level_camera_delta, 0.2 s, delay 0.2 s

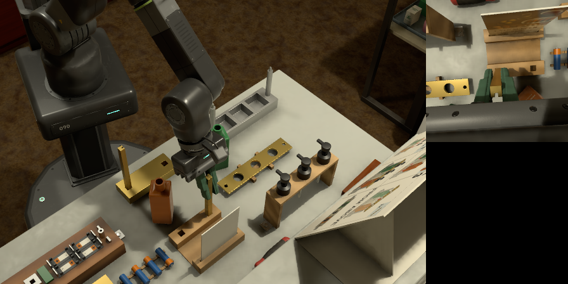R -4 1010 710, 20 95 -23, -75 0 -66, 12. Camera 1128, 0 77 64, 100 0 0

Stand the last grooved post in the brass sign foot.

R500453502500486500488
